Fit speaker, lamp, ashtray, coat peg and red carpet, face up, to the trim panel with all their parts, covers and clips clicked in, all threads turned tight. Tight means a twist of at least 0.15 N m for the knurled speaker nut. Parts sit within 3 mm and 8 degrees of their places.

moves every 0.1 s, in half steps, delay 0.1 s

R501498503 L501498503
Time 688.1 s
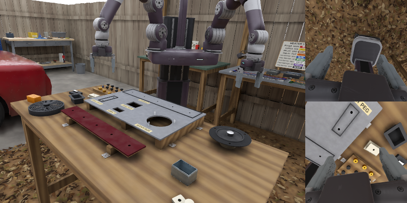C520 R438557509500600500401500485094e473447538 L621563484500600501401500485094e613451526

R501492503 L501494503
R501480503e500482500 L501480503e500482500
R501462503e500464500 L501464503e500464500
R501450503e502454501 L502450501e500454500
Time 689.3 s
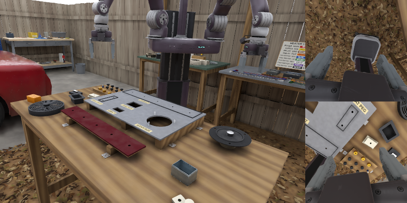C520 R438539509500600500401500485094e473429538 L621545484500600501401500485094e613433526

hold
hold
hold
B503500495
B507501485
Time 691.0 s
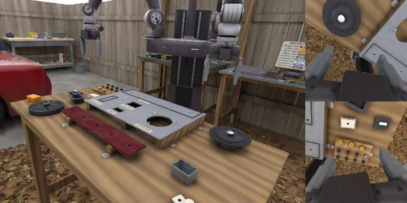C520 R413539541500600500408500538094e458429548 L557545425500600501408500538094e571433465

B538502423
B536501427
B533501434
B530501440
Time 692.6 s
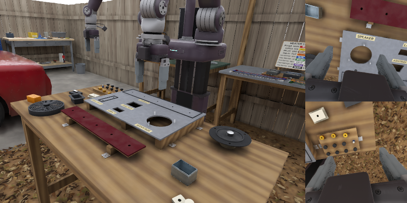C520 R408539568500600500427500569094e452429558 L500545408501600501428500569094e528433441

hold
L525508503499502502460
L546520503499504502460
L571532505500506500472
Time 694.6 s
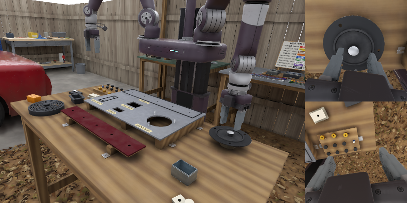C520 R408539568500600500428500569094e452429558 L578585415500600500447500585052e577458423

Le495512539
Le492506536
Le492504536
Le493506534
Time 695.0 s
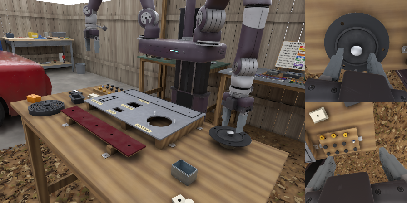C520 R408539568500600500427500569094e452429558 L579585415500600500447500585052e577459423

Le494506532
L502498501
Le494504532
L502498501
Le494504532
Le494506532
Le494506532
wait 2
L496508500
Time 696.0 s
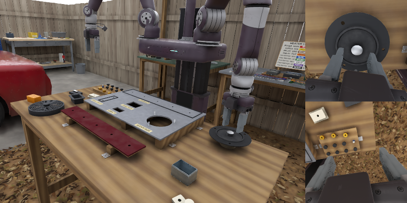C520 R408539568500600500427500569094e452429558 L579585415500600500447500585052e577459424

L494518500
L496522500
L497520501
L500518500
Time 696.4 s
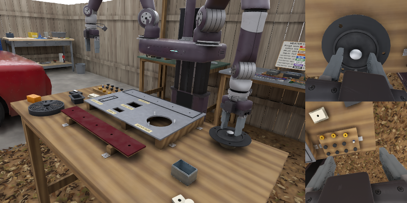C520 R408539568500600500427500569094e452429558 L578589415500600501447500585052e576463423

L502518501
hold
hold
L500500500
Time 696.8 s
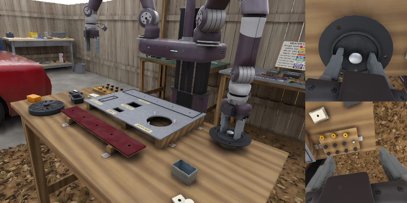C520 R408539568500600500427500569094e452429558 L578592415500600501447500585052e576465423

hold
hold
L502498501500500500460
L502498501500500500460
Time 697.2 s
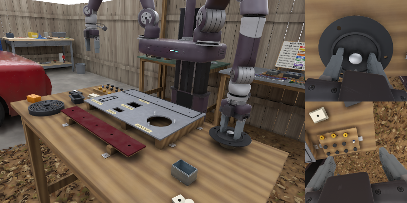C520 R408539568500600500427500569094e452429558 L578592415500600500447500585043e576465423

L502498501500500500460
L499498502500500500490
L499494502500500500490
L497474501500498500490
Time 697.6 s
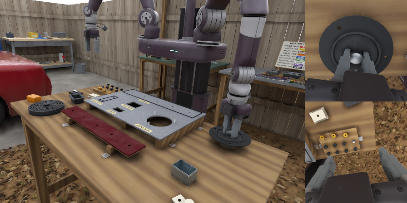C520 R408539568500600500427500569094e452429558 L578592415500600501447499585025e576465423

L493452502498494499500
L477444508498482499500
Re500502500 L459446516500470500500e468450505
L449460521502464501500e462462502
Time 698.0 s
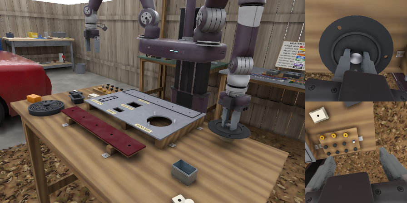C520 R408539568500600500428500569094e452429558 L573582416500600500437500578025e572455427

L449474521500462500500e456478513
L447480520500460500500e456482519
L448480518500462500500
L448480518500462500500
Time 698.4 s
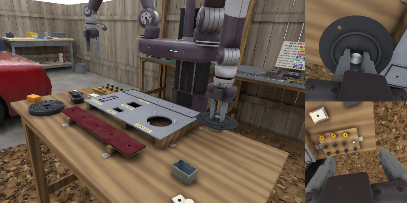C520 R408539568500600500427500569094e453429558 L562577420500600500418500557025e562451428

L448480516500462500500
L448480516501462503500
L448480518501460503500
L448480518499460502500
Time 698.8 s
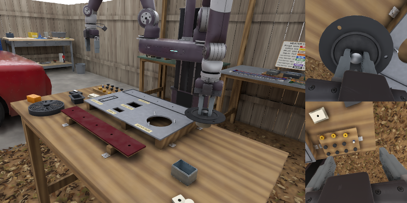C520 R408539568500600500427500569094e453429558 L551574424500600500405500531025e553447432

L448480518500462500500
L446480517502462501500
L448480518501460503500
L448480516499460502500
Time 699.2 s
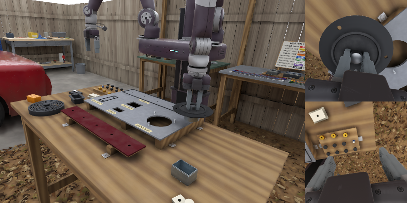C520 R408539568500600500427500569094e453429558 L540571427500600500400500503025e543444435

L450480517499462502500
L450480519501462503500
L448480518501462503500
L448480518500460500500
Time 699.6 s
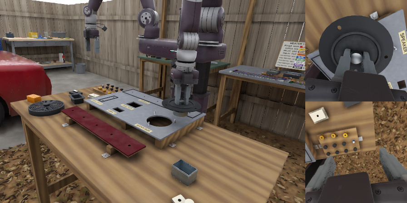C520 R408539568500600500427500569094e453429558 L529567431500600500403500475025e534440439

L448482518500460500500
L448488518502462501500
L448498518501462503500
L455526516499466502500
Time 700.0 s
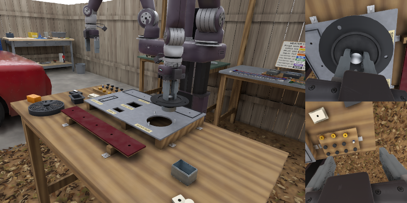C520 R408539568500600500427500569094e453429558 L518565434500600500414500449025e524439441

L463552513499470502500
L477562508502482501500
L492558503
L502550501499498502500
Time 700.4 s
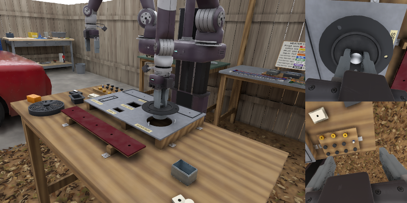C520 R408539568500600500427500569094e453429558 L512578436500600501422501437025e518451442

L504540501
L504520501
hold
hold
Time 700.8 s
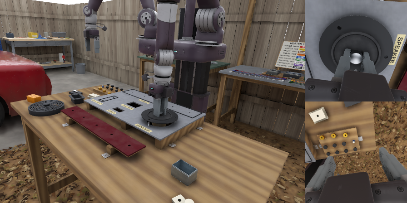C520 R408539569500600500428500569094e453429558 L512584436500600500423500437025e519457443

L503500499
L504504500
L504508500
L503510499
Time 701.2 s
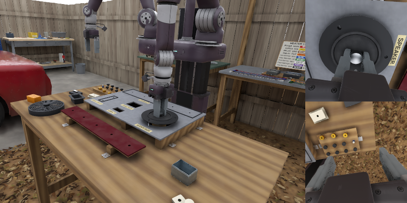C520 R408539568500600500427500569094e453429558 L512585436500600500422500437025e519458443

L504514501
L502514501
L502510501
L502506501
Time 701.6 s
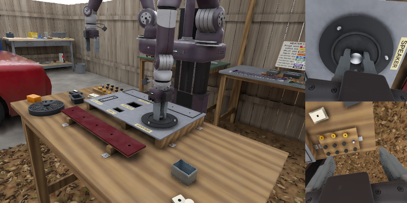C520 R408539568500600500427500569094e453429558 L512589436500600500422500437025e519462442

L502502501
hold
hold
hold
R502498501500500500460 L503500499500500500513
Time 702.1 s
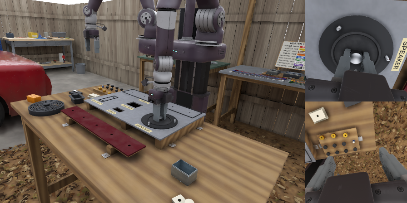C520 R408539568500600500427500569094e453429558 L512589436500600500422500437025e519463442

R502498501500500500460
R503498499500500500460
R504498500500500500483
hold
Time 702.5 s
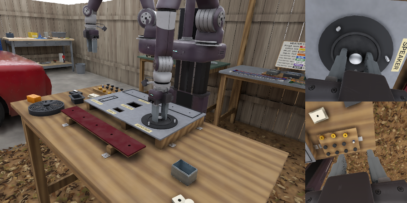C520 R408539568500600500427500569039e452429558 L512589436500600500422500437038e519463442

hold
R505508498500498500500 L506486500
R510530496500492500500 L511464500
R516556491500486500500 L535450499
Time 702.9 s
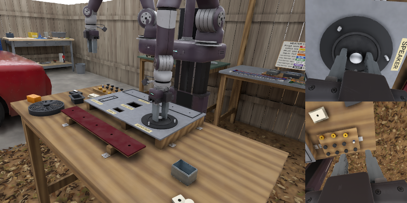C520 R409542568501600500426501567039e451431558 L513586436500600500422500437038e520459442

R522578487499482502500 L569454499
R527592485499478502500 L598466498500498500500
R530598484501476503500 L613476497
R528598483501476503500 L617486497501496498500
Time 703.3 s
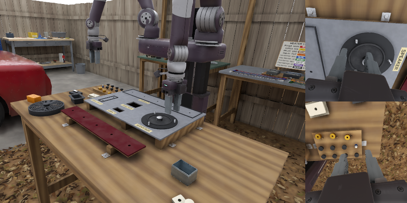C520 R413561565500600500417500555039e443441559 L530578435499600500423499436038e536452443

R528600483500476500500 L617490497
R526600484500476500500 L617492497499498497500
R523594485499478502500 L615492496499498497500
R520580488499484502500 L617492497
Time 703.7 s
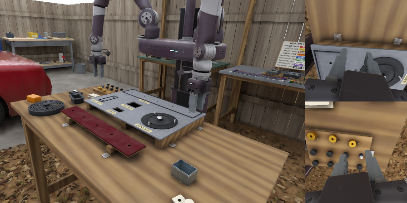C520 R418583562501600500408501540039e435457559 L554576434499600500424499435038e557450445

R514560493501490503500 L617492499500496496500
R509538495501494503500 L617492497
R503516497 L615492498
L615492498501498498500
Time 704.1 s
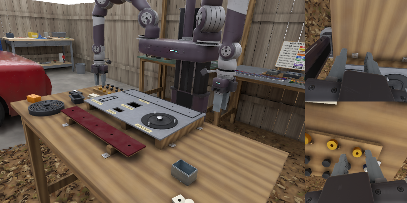C520 R420592561500600500407500536039e432466559 L577574434499600500425499433038e575448444

R502498501 L613494497501496498500
L597496500
L574496499501498496500
L545498501
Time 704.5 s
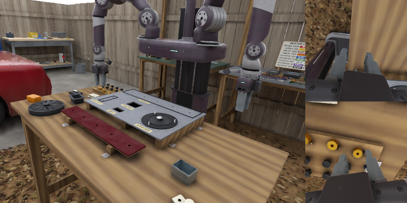C520 R420592561500600500407500536039e432466559 L597573433499600500427499432038e592446442

L521500502
hold
hold
hold
